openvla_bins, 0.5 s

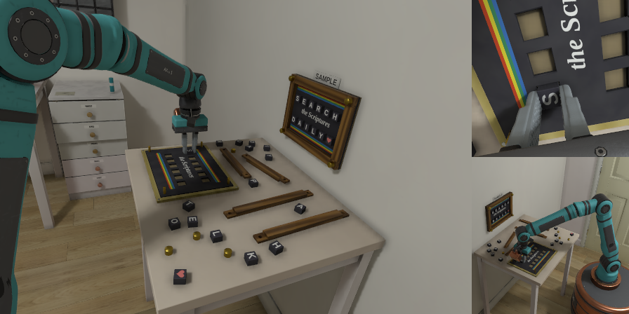R -163 -27 1002, -9 89 45, -91 10 -40, 22. Camera 1246, 9 -89 -45

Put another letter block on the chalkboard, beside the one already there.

128 124 126 128 128 128 74
